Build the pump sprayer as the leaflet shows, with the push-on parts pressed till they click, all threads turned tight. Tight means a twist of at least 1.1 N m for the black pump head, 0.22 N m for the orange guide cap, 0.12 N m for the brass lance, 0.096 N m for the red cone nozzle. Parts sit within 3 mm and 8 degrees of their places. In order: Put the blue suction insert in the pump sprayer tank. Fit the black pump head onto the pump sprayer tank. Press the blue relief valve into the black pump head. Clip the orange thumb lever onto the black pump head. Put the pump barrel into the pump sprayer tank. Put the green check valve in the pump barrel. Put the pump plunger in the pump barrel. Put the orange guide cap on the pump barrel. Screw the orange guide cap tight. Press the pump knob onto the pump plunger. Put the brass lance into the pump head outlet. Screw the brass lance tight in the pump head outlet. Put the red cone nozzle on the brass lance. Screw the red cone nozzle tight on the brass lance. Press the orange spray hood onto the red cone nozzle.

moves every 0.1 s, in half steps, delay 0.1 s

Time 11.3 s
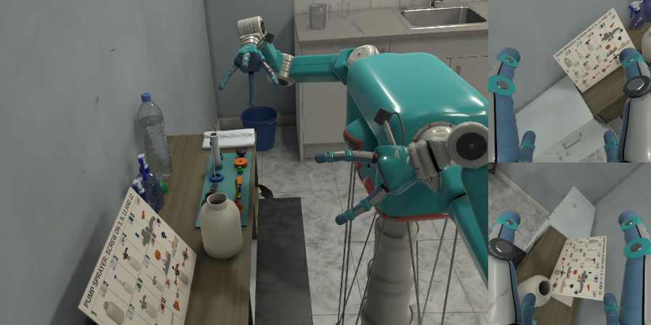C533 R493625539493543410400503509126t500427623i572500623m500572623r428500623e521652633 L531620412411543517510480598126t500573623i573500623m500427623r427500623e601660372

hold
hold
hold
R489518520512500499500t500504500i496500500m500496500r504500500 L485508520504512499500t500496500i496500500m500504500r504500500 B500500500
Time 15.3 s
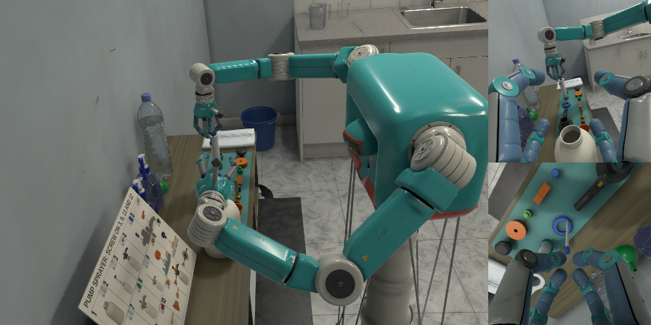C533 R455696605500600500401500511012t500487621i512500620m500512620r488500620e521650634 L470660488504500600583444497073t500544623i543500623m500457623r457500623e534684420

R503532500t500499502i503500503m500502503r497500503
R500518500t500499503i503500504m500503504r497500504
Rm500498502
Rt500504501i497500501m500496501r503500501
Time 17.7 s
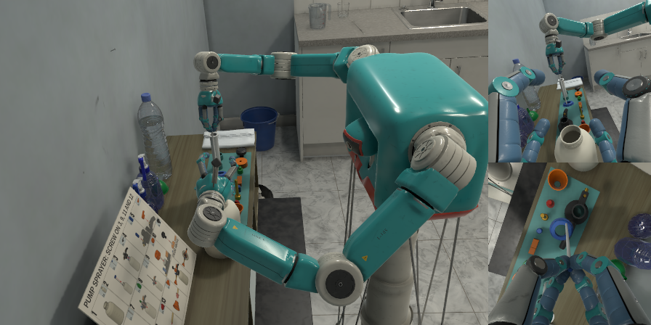C533 R460681587499594467410514541000t500493622i507500622m500507623r493500622e523650636 L470660488504500600583444497073t500544623i543500623m500457623r457500623e534684420

R514478454450542477500
R514480454450538474500
R514480454451536471500
R516482452450534467500
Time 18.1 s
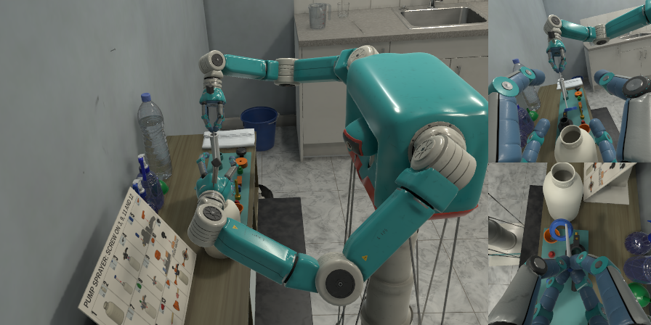C533 R462676577498580439427540555000t500493622i507500622m500507623r493500622e527658637 L470660488504500600583444497073t500544623i543500623m500457623r457500623e534684420

R516480452450530464500
R514480451449526462500
R515476448450522460500
R517474447451518458500
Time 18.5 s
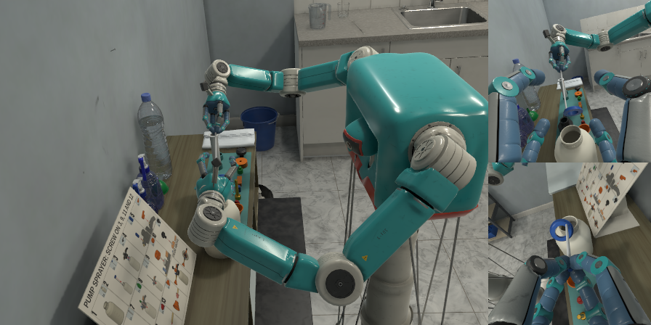C533 R465671565497549413459579546000t500493622i507500622m500507623r493500622e531668636 L470659488504500600583444497073t500544623i543500623m500457623r457500623e534684420

R517470444450514457500
R517470444450510457500
R513474452456506462500
R511480463467504470500
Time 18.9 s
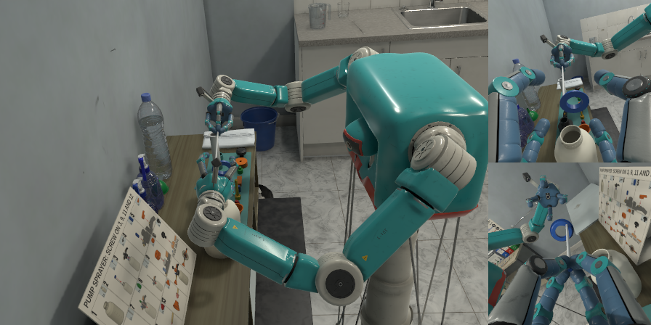C533 R468666554497520402489597520000t500493622i507500622m500507623r493500622e534679630 L470659488504500600583444497073t500544623i543500623m500457623r457500623e534684420

R508488480481502484500
R505494494494500495500
hold
hold
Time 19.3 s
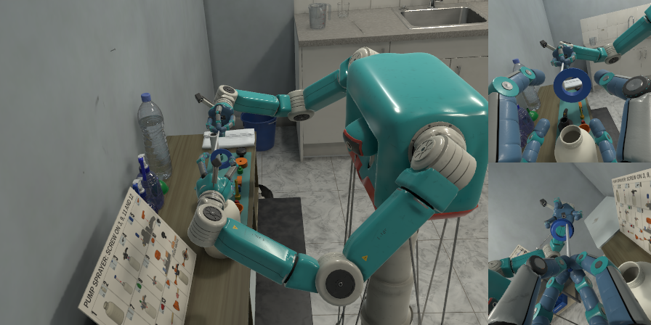C533 R470662548496500400508600500000t500493622i507500622m500507623r493500622e535684627 L470659488504500600583444497073t500544623i543500623m500457623r457500623e534684420

L505502521497498500500
L510506542496498501500
L510504549496498501500
L508502546496498501500t500496500i496500500m500504500r504500500
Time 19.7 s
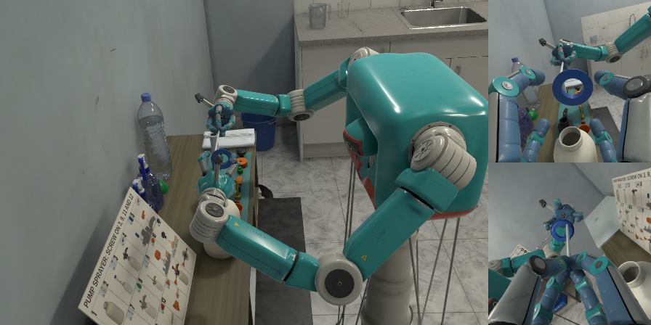C533 R470662547497500400507600500000t500493622i507500622m500507623r493500622e535684627 L471661493503502600583444498074t500544623i543500623m500457623r457500623e534685421

L507500544t500488500i488500500m500512500r512500500
L505498538t500488500i488500500m500512500r512500500
L504498524t500488500i488500500m500512500r512500500
Lt500496499i496500499m500505499r504500499
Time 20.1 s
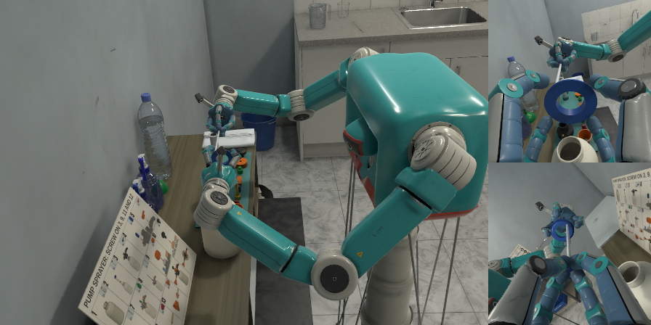C533 R470662548497500400507600500000t500493622i507500622m500507623r493500622e535684627 L471661501502504600583444500061t500537624i538500623m500462623r462500623e533685425

Lt500492497i488500496m500512496r512500496
Lt500486494i480500492m500521492r520500492
Lt500484493i478500491m500523490r522500491
Lt500486494i480500492m500522491r519500492
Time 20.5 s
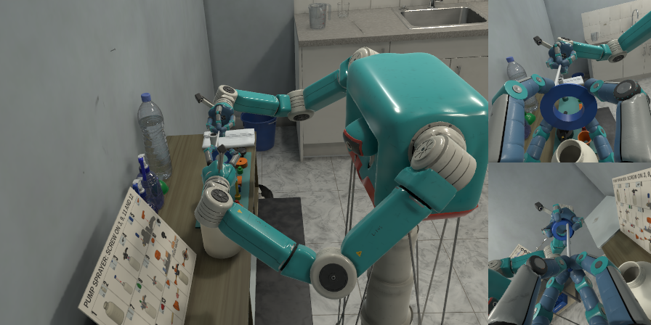C533 R470662547497500400507600500000t500493622i507500622m500507623r493500622e535684627 L472662503502504600583444500047t500530622i530500622m500469622r470500622e533685425

Lt500487495m500521492r518500493
hold
hold
hold
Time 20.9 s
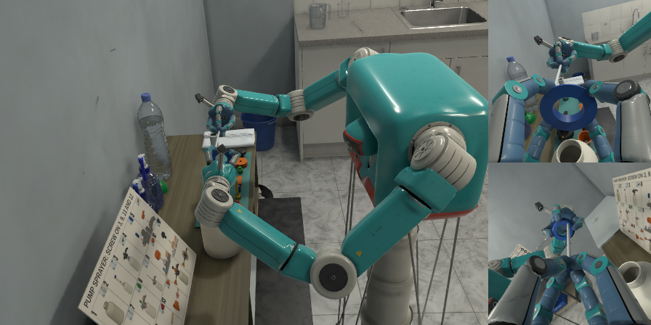C533 R470662547497500400507600500000t500493622i507500622m500507623r493500622e535684626 L472662503502504600583444500045t500529622i529500622m500470622r471500622e533685425

hold
R501498502t500515490i477500484m500475482r522500484
R502498506498500501500t500500499i499500500m500499500r501500500
R503500525t500499500i501500500m500501500r499500500
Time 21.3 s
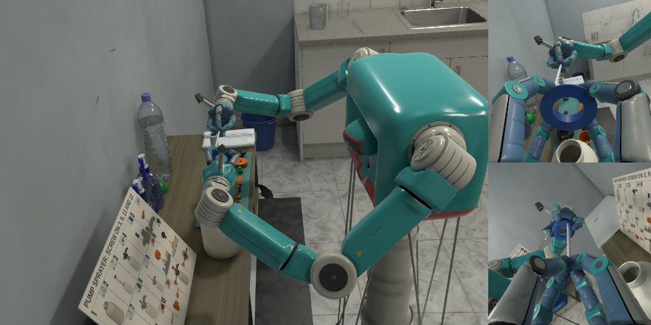C533 R470662547497500400507600500001t500493622i507500622m500507623r493500622e535684626 L472662503502504600583444501045t500529622i529500622m500470622r471500621e533685425

R501500543501500504500t500498500i502500500m500503500r498500500 L502496496
R498504543510500522500t500497500i503500499m500503499r498500499 L502494489498500497500
R500508524519498541500t500490500i510500500m500511500r490500500 L502494486493498493500
R500512510525496556500t500482500i518500500m500519499r482500500 L503494493479494481500
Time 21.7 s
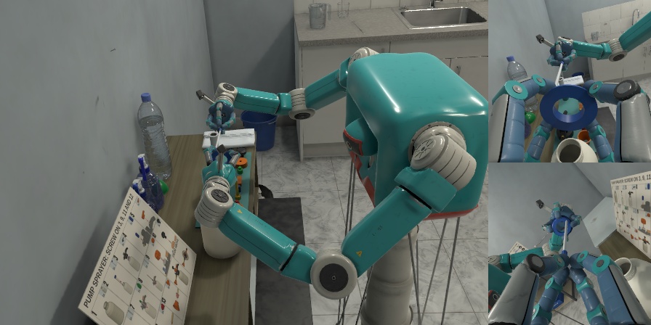C533 R470663554497502400500600502006t500490623i509500623m500510623r490500623e536684629 L472661503502505600582443501045t500528622i529500622m500470622r471500621e533685424

R499514506528492564500t500476501i525500501m500525500r475500501e490480510 L503494505464490466500e479458473
R496514505529490565500t500473501i529500501m500528500r471500501 L504492517454484459500
R496516505529486565500t500473500i529500500m500529500r471500500 L505490521450480457500
R498516501530482564500 L505490521450474457500
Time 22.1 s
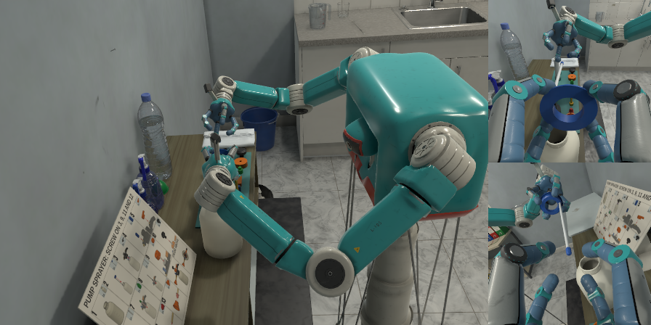C533 R469667556497520402457588519053t500466624i532500624m500532623r468500624e535680631 L472661503498527596567429522045t500528622i529500622m500470622r471500621e529677419

R497516502530480564500 L505490521451468458500
R498516504529476563500 L506492523452464460500
R498518504529474563500 L506490525452462463500
R497518502530470560500 L503490525453458467500
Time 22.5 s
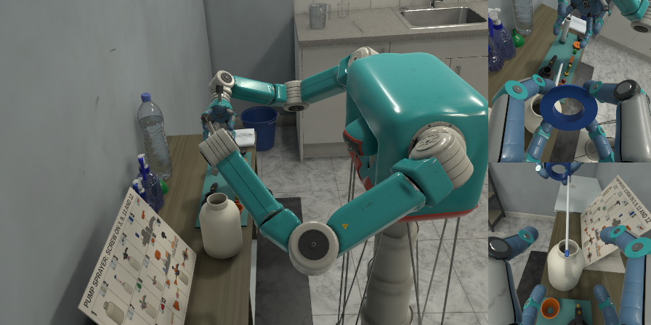C533 R468671556497537407422558525090t500448623i551500623m500552623r449500623e532676631 L472660507493557582539426555045t500528622i529500622m500470622r471500621e520659418

R497516502530466557500i501500500r499500500 L504490527455454471500
R497516502529464555500 L506492525454450473500e472430564
R497516502529462555500 L505492528455448478500
R497516502528458554500 L506490533456448482500
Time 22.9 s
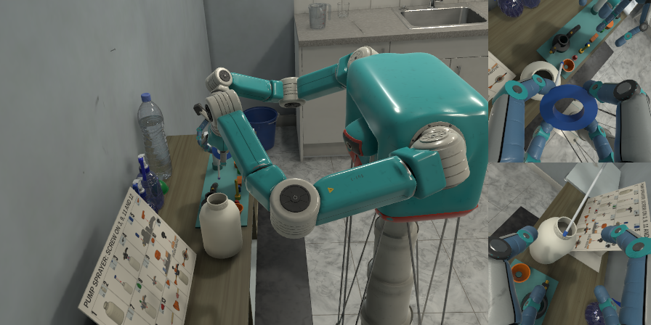C533 R467676557498557418401508508092t500448623i552500623m500553623r448500623e528673630 L472659512488585550494449586045t500528622i529500622m500470622r471500621e513641429

R497518502528456551500 L506488537456448487500
R497524502529454548500 L506488537463454492500
R495528503529452545500 L504490534472462498500
R493530505530450543500 L504494519484478499500i481499493m501521491r518499493
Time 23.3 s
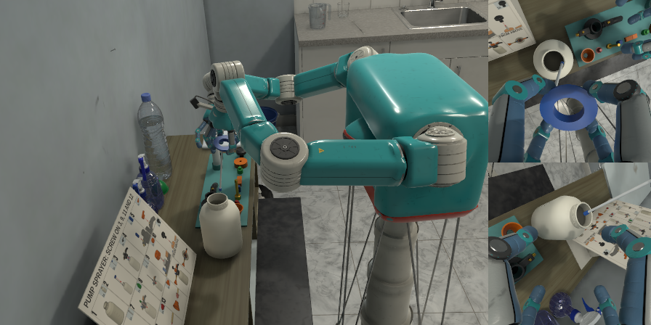C533 R465681558498570429405475478092t500448623i552500623m500553623r448500623e525669629 L473658518486597520460476588045t500528622i529500622m500470622r471500621e510627449

R492532503529446541500
R492532503529444538500
R494532502530442535500
R493532505527440532500
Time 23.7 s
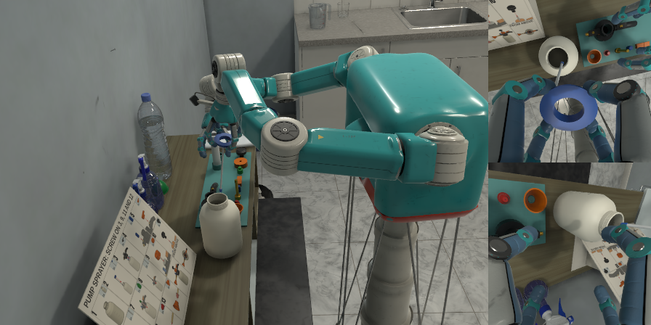C533 R463689559499585447438458434092t500448623i552500623m500553623r448500623e522666626 L473657521485599508448485584045t500528622i529500622m500470622r471500621e511624455

R493532505528440529500
R493532505528440527500
R492532503529438524500 Li481499493m501521492r518499494
R493534505528436519500 Li481499493m501521492r518499494
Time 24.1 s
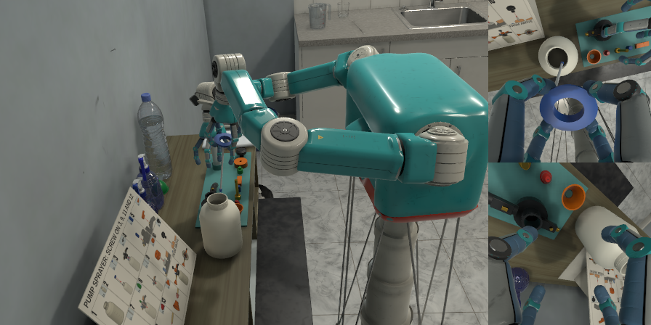C533 R462696561499593463478463410092t500448623i552500623m500553623r448500623e518663623 L473657521485599509448485584045t500528622i529500622m500470622r471500621e511624455

R493536505529434517500 Li481499493m501521491r518499494
R487552506526434513500 Li481499493m501521491r518499493
R482572510527434510500 Li481499493m501521491r518499493
R482584513526436506500 Li481499493m501521491r518499493
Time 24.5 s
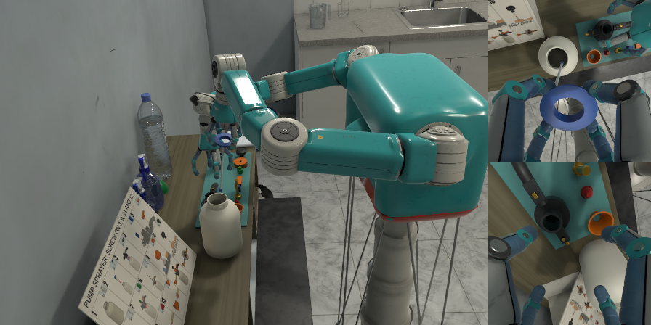C533 R459707562500599484534485407092t500448623i552500623m500553623r448500623e515661617 L473657521485599509448485584045t500528622i529500622m500470622r471500621e511624455

R482588513523442506500 Li481499493m501521491r518499494
R489576508514466502500 Li481499493m501521491r518499494
R496558505506488501500 Li481499493m501521491r518499494
R501532502 Li481499493m501521491r518499494
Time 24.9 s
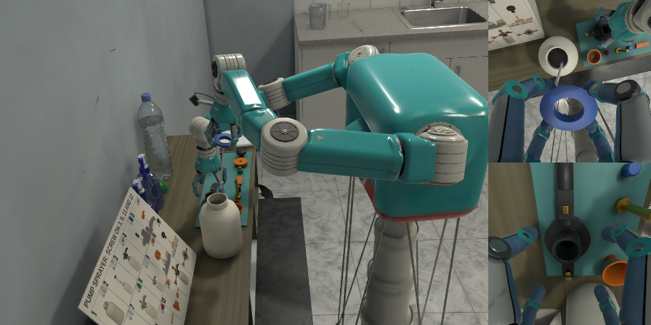C533 R455725565501600499567499426092t500448623i552500623m500553623r448500623e513665609 L473657521485599509448485584045t500528622i529500622m500470622r471500621e511624455

Li481499493m501521491r518499494
R502498499 Li481499493m502521491r518499494
Li481499493m502522491r518499494
R501500502 L500498500i481498493m502522491r518498494
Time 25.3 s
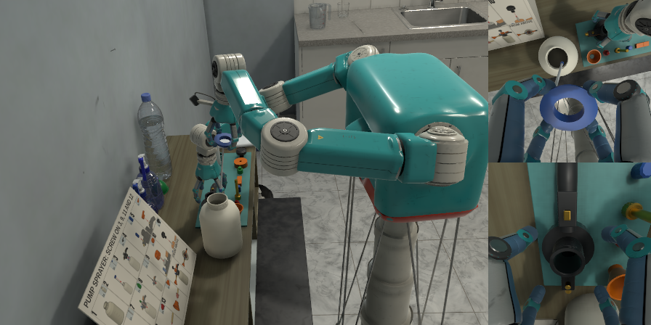C533 R455730565501600500568500427092t500448623i552500623m500553623r448500623e513666608 L473657521485599509448485584045t500528622i529500622m500470622r471500622e511624455

R501512502 L489504491i481498493m502522491r518498494
R500526500 L477516482499500498500i481498493m502522491r518498494
R500532500 L477538484497500495500i481498493m502522491r518498494
R500534500 L484556494495500493500i481498493m502522491r518498494
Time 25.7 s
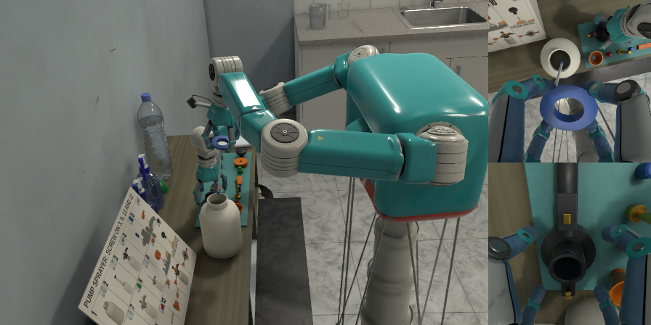C533 R455733565501600500568500426092t500448623i552500623m500553623r448500623e514668606 L470659519486599508448485584045t500528622i529500622m500470622r471500622e511625454

R501532502501498502500 L490566502494500492500i481498493m502522491r518498494
R501528502t500504500i495500500m500495500r505500500 L491568501493500493500i481498493m502522491r518498494
R502516499t500512500i488500500m500488500r512500500 L491568501493500493500i481498493m502522491r518498494
Ri488500500m500488500r512500500 L488568501495500493500i481498493m502522491r518498494
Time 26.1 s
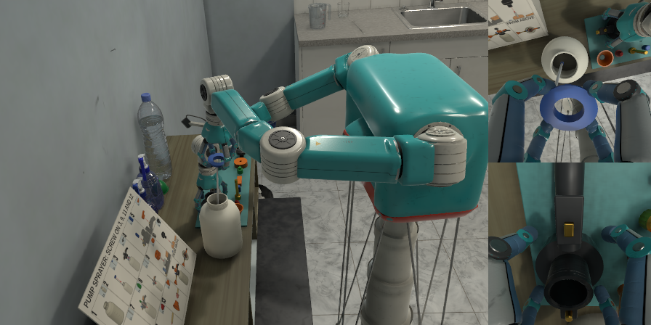C533 R455741565500600500568500427091t500448623i552500623m500552623r448500623e514671604 L467673518492600504448492585045t500528622i529500622m500470622r471500622e511632457

Rt500509500i488500500m500488500r512500500 L490568502495500493500i481498493m502522491r518498494
Rt500507500i495500500m500493500r506500500 L491568501494500492500i481498493m502522491r518498494
Rt500502500i496500500m500496500 L491562501494500492500i481498493m502522491r518498494
Rt500509498i486500497m500486497r514500497 L491556501495500493500i481498493m502522491r518498494
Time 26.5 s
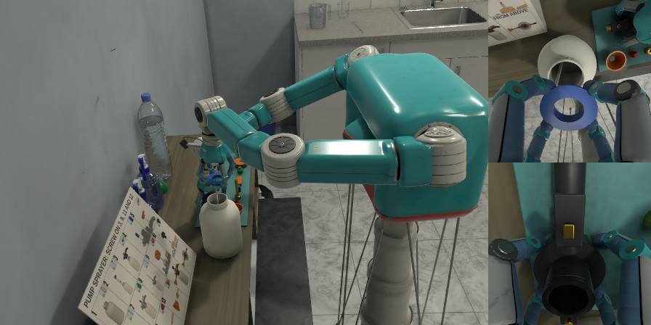C533 R455742565500600500568500427070t500458623i541500623m500542623r458500623e514671603 L464688518498600500447499585045t500528622i529500622m500470622r471500622e512638463

Rt500515496i476500494m500476494r524500494 L496532501i481498493m502522491r518498494
Rt500518495i473500492m500473492r527500492 L500508500i481498493m502522491r518498494
Li481498493m502522491r518498494
Ri475500493 Li481498493m502522491r518498494
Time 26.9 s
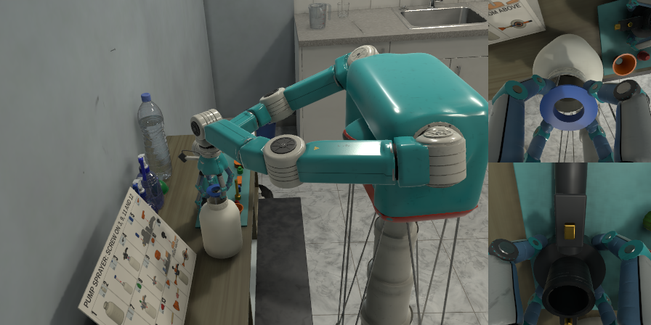C533 R455742565500600500568500427067t500460623i540500623m500541623r459500623e514671603 L463697518501600498447502585045t500528622i529500622m500470622r471500622e513642468

Li481498493m502522491r518498494
Li481498493m502522491r518498494
Li481498493m502522491r518498494
Li481498493m502522491r518498494
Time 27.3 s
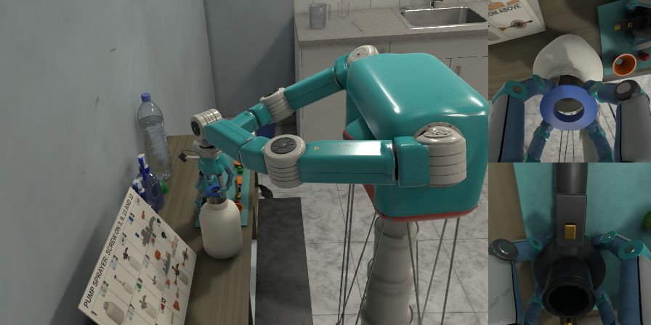C533 R455742565500600500568500427067t500460623i540500623m500541623r459500623e514671603 L463697518501600498447502585045t500528622i529500622m500470622r471500622e513642468

Li481498493m502522491r518498494
Li481498493m502522491r518498494
L502502499i481498493m502522491r518498494
L502512496i481498493m502522491r518498494
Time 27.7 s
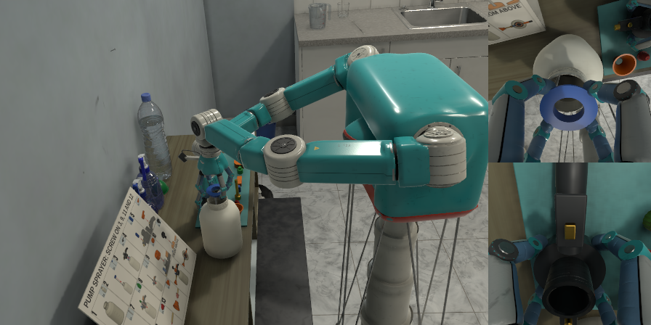C533 R455742565500600500568500427067t500460623i540500623m500541623r459500623e514671603 L463697518501600498447502585045t500528622i529500622m500470622r471500622e513642468

L503516493i481498493m502522491r518498494
L502510496i481498493m502522491r518498494
L502504499t500494498i490499497m501512496r509499497
L503504500500498500500t500501500i499500500m500501500r501500500
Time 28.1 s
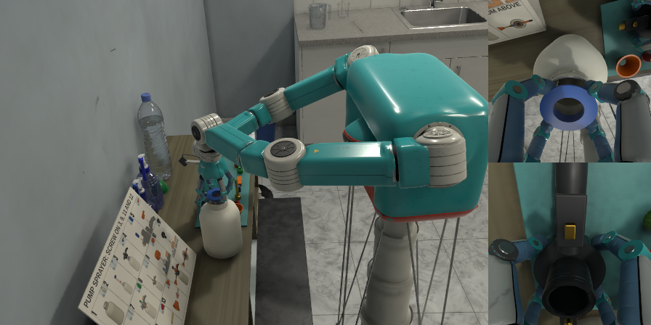C533 R455742565500600500568500427067t500460623i540500623m500541623r459500623e514671603 L463700517501600498447502585045t500528622i529500622m500470622r471500622e513643467

L503506500i501500500m500499500r499500500
L503506500500500500500
L503508500
L503510500
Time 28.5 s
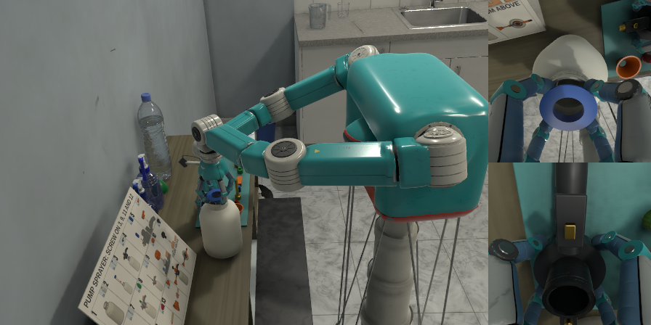C533 R455742565500600500568500427067t500460623i540500623m500541623r459500623e514671603 L463700517500600498447502585049t500530622i531500621m500468622r470500621e513644467

Lt500501500i501500501m500500499r498500501
L503512500
L503514500t500503500i503500501m500498500r496500502
L503516500
Lt500504500i505500501m500497500r493500502
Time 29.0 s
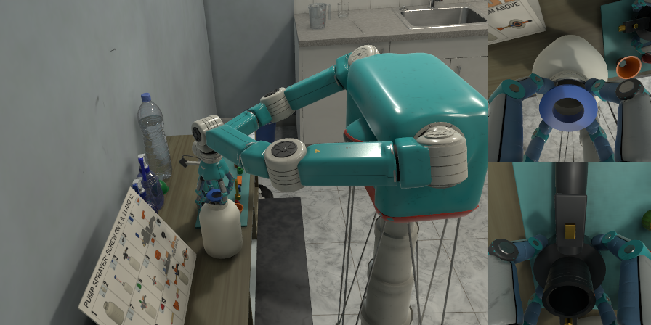C533 R455741565500600500568500427067t500460623i540500623m500541623r459500623e514671603 L463700517500600498447502585051t500532622i531500621m500467622r470500620e513644467

Lt500502500i505500502m500498500r492500503
L502518499t500503501i509500503m500497501r488500504
Lt500503501i511500504m500497501r485500504
Lt500509501i519500504m500491501r477500504
Lt500513501i519500501m500487501r467500503
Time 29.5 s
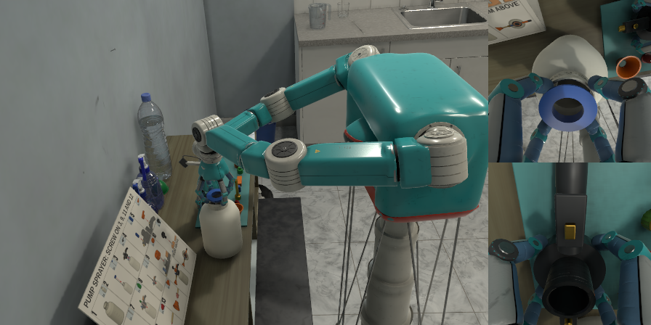C533 R455741565500600500568500427067t500460623i540500623m500541623r459500623e514671603 L463701517500600498447502585059t500536623i536500622m500464623r470500620e513644467

Lt500512500i510500499r464500501
Li503500499r464500500
L503518500r475500500
L501494502r504500501
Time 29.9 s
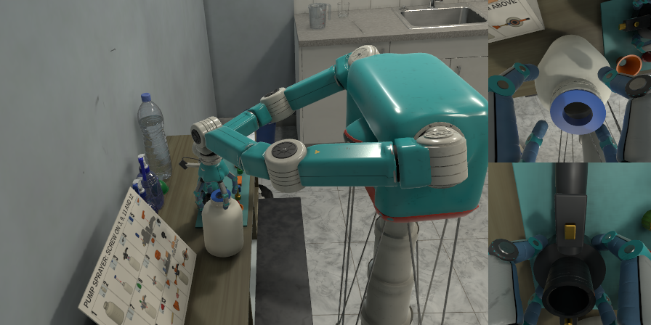C533 R455742565500600500568500427067t500460623i540500623m500541623r459500623e514671603 L463703517502600498447502585083t500549623i551500623m500452624r440500622e513645468

R503496500 L503482500r515500502
L503474498r517500502
L502466499r510500500
L502460499r505500500
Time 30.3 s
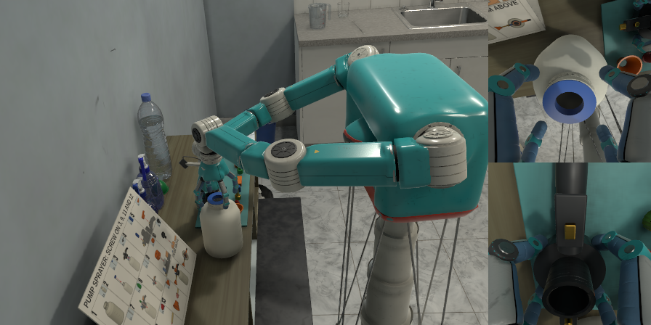C533 R455742565500600500568500427067t500460623i540500623m500541623r459500623e514671603 L463700517501600498447502585085t500550623i550500623m500451624r445500623e513644467

L503456498500498500500t500511500i510500500m500488500r491500500
L505456494503492500500t500519500i519500500m500480500r482500500
L510464486513476498500t500520500i521500499m500478499r479500499e491504452
L519478472528450495500t500513500i514500499r486500499
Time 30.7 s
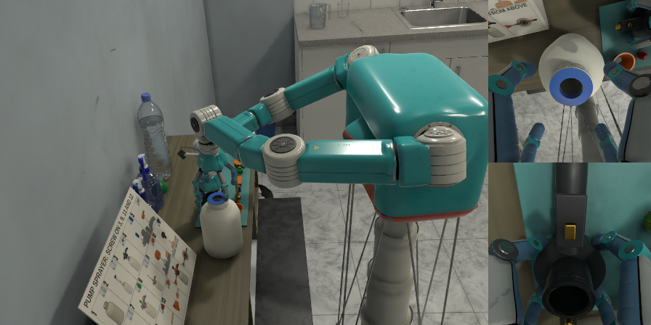C533 R455742565500600500568500427067t500460623i540500623m500541623r459500623e514671603 L463693517501600498446502584096t500555623i555500624m500446624r445500624e512639465

R502484499 L525490458535430490500t500506500m500493499
R503464498t500516496m499474493 L527492454537424484500i502500500
R504446495m499474493e491474516 L528492456540424477500
R505436487499498498500m499474493 L528494456541426471500
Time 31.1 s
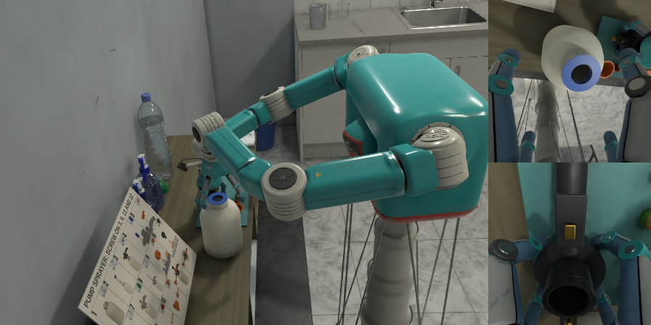C533 R455740565500600501568500427067t500460623i540500623m500541623r459500623e514670605 L467690511502598519417491555126t500572623i572500623m500427623r427500623e511647443

R508426473499494498500m499474493 L526494457539428465500
R508414460500490500500m499474493 L524496461537430459500
R511406456500488500500m499474493 L522496465538432454500
R512406455500488500500i475501493m499474493r526501493 L520496466538436449500
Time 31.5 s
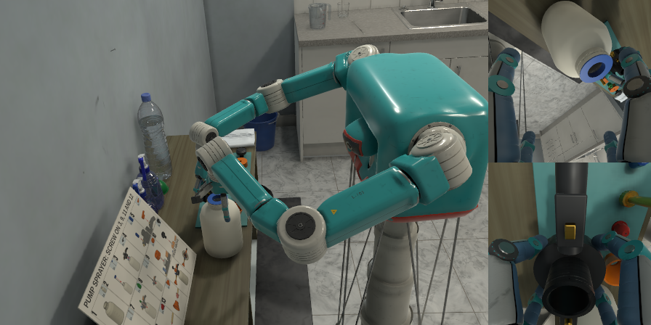C533 R456726561500600500571500429067t500460623i540500623m500541623r459500623e512663606 L472689502503587549400502502126t500573623i573500623m500427623r427500623e519659423

R512408448500488500500i475501493m499474493r526501493 L520496466539442444500
R512410440500488500500i475501493m499474493r526501493 L522496465539446441500e555560459
R514418436500488500500i475501493m498474493r526501493 L522496465537450438500e556558465
R517424430500486500500i475501493m498474493r526501493 L521496468536456433500
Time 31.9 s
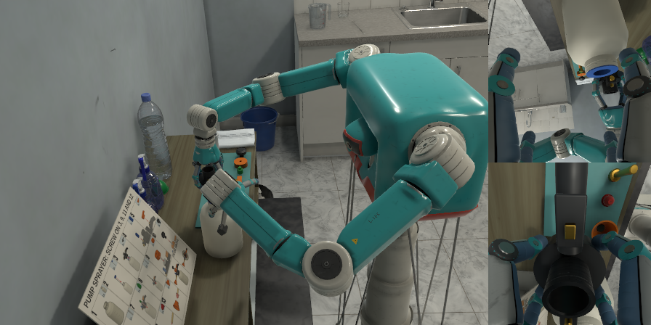C533 R458704549500600500577500437067t500460623i540500623m500541623r459500623e508655602 L477688495504565576422550462126t500573623i573500623m500427623r427500623e530672411

R517432422500484500500i475501493m498474493r526501493 L521496468537462430500
R516440415500484500500i475501493m498474493r526501493 L520498466537466428500
R518462411500482500500i475501493m498474493r526501493 L520498466538472425500
R519490406500478500500i475501493m498474493r526501493 L523496467538478422500
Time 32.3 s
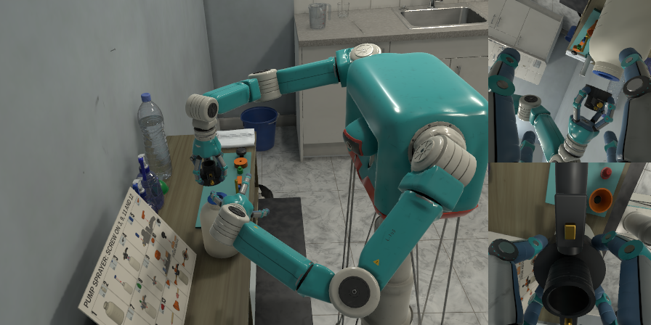C533 R461690532500600500584500446067t500460623i540500623m500541623r459500623e505647589 L482687488504538592472589465126t500573623i573500623m500427623r427500623e541682405

R518512414500478500500i475501493m498474493r526501493 L525496466537484420500
R514520429501482502500i475501493m498474493r526501493 L524498464536490419500e545536498
R508518453501490502500i475501493m498474493r526501493 L522498465537498420500e539534504
R507508478i475501493m498474493r526501493 L524498468537504420500e538530505
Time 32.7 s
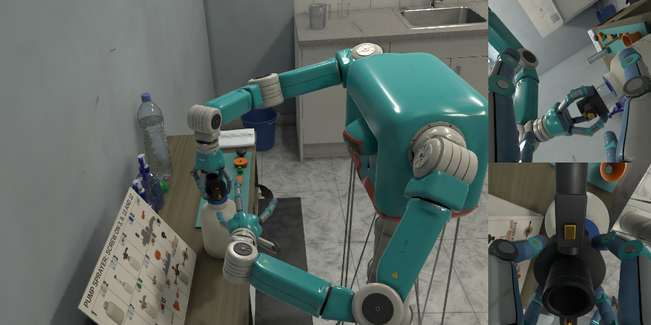C533 R464690516500600500591500458067t500460623i540500623m500541623r459500623e505645573 L486687482504511599525596488126t500573623i573500623m500427623r427500623e552689403

Ri475501493m498474493r526501493 L523498470533508425500
Ri475501493m498474493r526501493 L520498473528510439500
Ri475501493m498474493r526501493 L515496482520510459500
Ri475501493m498474493r526501493 L507498493511504480500
